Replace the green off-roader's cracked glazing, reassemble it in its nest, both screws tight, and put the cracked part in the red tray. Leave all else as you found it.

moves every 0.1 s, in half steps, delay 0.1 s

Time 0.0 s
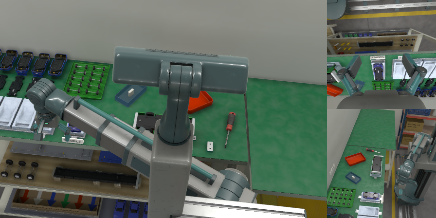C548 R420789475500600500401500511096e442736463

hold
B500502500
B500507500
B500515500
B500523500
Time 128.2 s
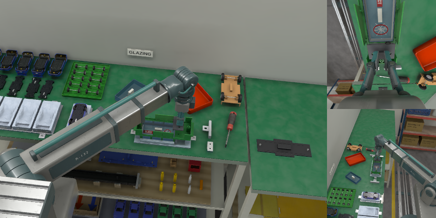C548 R537804513500600500510500599012e517749497

R490470597501500512500
R488494621501500516500
R488522619501500518500
R490550601504500520500
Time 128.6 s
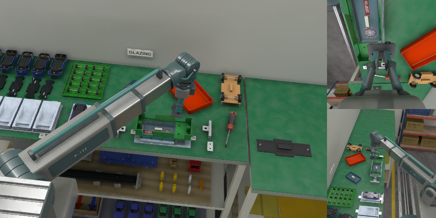C548 R535798526494600500510500599012e520744510

R492568573503500518500
R496576547503502514500
R496574528503502510500
R497568516501500508500
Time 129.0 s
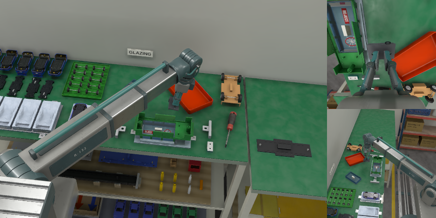C548 R534807541484599501510500599012e525752522

R497562508500500506500
R498556504500500504500
R498550502500500504500
R500544500
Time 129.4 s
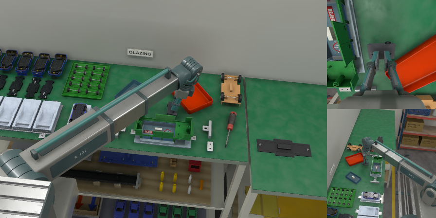C548 R533818543480598502511500599012e527762524

R500534500
R500520500
R500508500
hold
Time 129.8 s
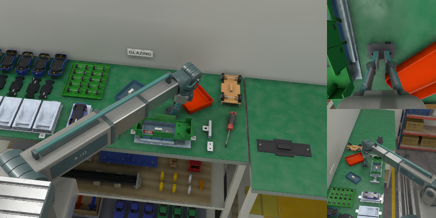C548 R533825543479598502510500599012e527768524

hold
R500502500500500500517
hold
hold
hold
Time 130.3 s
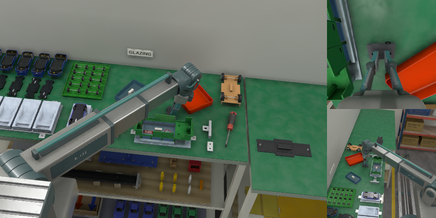C548 R533825543479598502510500599017e527768524

hold
hold
R500490500
R500472500
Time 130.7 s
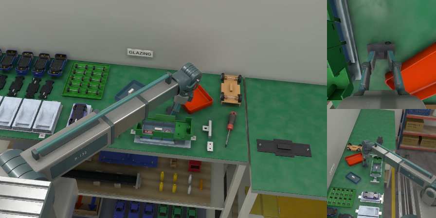C548 R533825543479598502510500599029e527768524

R498450496500500498500
R495432490500500494500
R486424475499500490500
R474422458499500486500
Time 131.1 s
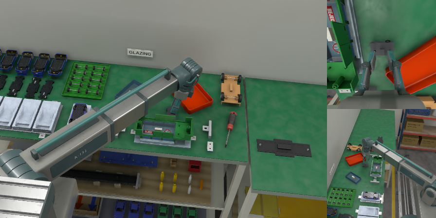C548 R533817542481598502510500599029e526762524

R461432435499500484500
R447446416498500480500
R440464401498500480500
R435476395498500480500
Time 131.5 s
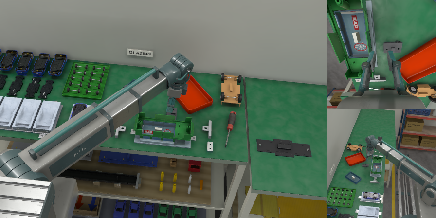C548 R526805531491600501510500599029e516751515

R442490406497500484500
R456502429
R474510458498500494500
hold
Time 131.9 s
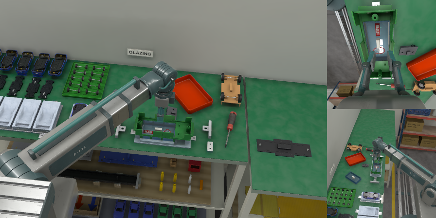C548 R517804516499600500510500599029e500749500

hold
hold
hold
R498514500
R498528500
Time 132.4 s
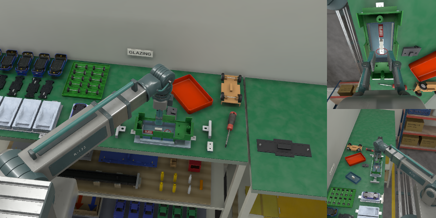C548 R516805515500600500510500599029e498750497

R498540500
R500542500
R500542500
R500542500
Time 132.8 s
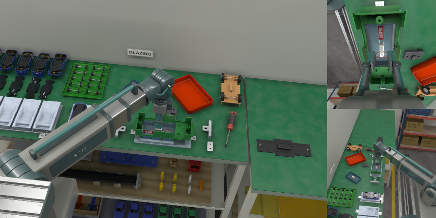C548 R516811515500600500510500599029e498755497

R500542500
R500542500
R500540500
R500536500
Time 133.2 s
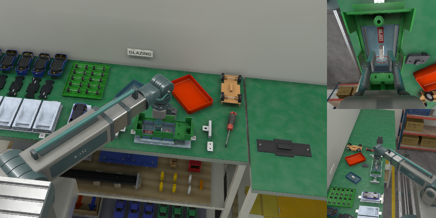C548 R516818515500600500510500599029e498760497

R500524500
hold
hold
hold
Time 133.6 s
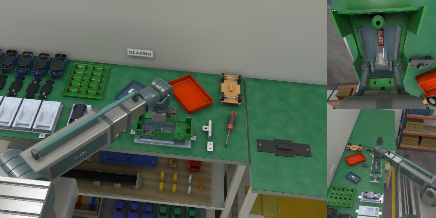C548 R516822515500600500510500599029e498764497

hold
R500500500500500500479
hold
hold
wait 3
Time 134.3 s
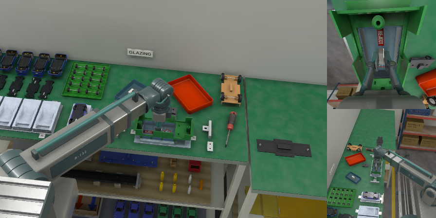C548 R516822515500600500510500599010e498765497

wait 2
R500490500
R500472500
R500452500
R500440500
